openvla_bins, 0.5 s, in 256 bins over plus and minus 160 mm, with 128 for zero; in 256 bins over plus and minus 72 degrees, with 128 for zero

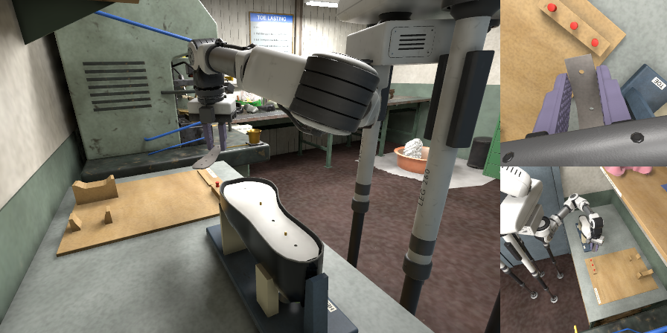R -89 -57 693, 5 87 48, 97 7 -24, 26. Base. Camera 366, -3 -94 -34

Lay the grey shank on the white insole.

163 140 39 127 98 116 0 128 128 128
